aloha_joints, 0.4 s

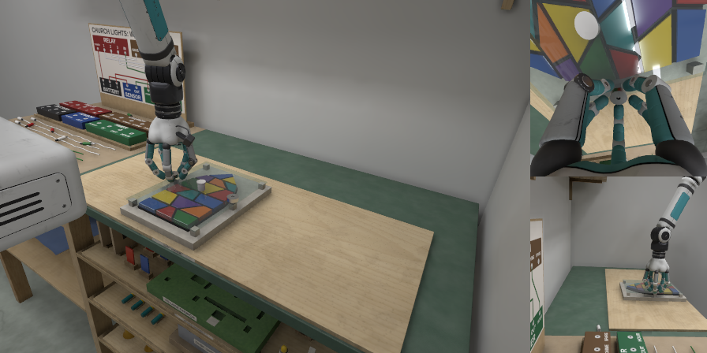R joints -22 42 109 1 29 -89, 519 186 66, 0 0 -100, -35 94 0, 34, tips 0 -25 146, 23 -7 146, 15 20 147, -14 20 147, -24 -8 146. Torso joints 812. Base. Camera 20 -423 438, 75 49 -44, 57 -82 5
[-0.380, 0.734, 1.908, 0.010, 0.498, -1.553, 0.21, 0.000, -0.025, 0.146, 0.023, -0.007, 0.146, 0.015, 0.020, 0.147, -0.014, 0.020, 0.147, -0.024, -0.008, 0.146, 0.812, 0.000, 0.000, 0.000]

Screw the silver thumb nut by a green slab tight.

[-0.381, 0.736, 1.905, 0.006, 0.501, -2.416, 0.21, 0.000, -0.025, 0.146, 0.023, -0.007, 0.146, 0.015, 0.020, 0.146, -0.015, 0.021, 0.147, -0.024, -0.008, 0.146, 0.812, 0.000, 0.000, 0.000]
